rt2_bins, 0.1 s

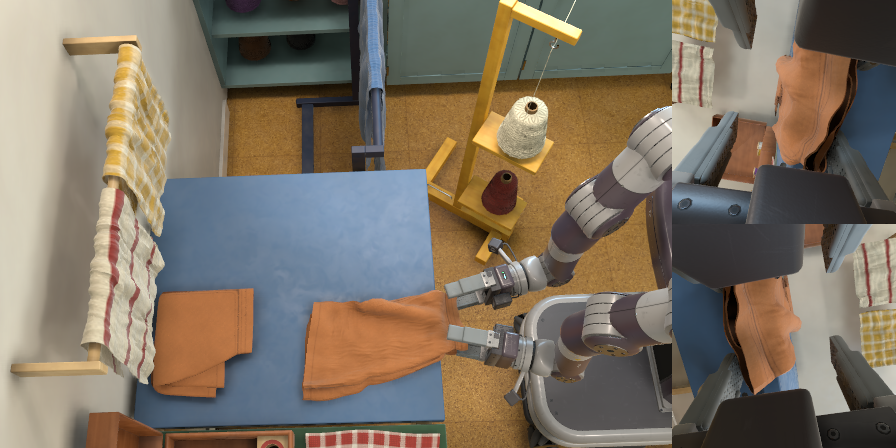R 496 -18 811, 97 24 0, 0 0 100, 86. L 500 68 816, 97 -24 0, 1 0 -100, 86. Base. Camera 671 440 2246, 3 -40 -91, -100 3 -5

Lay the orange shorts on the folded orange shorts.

0 128 128 127 128 128 128 41 128 128 127 128 128 128 41 128 128 128
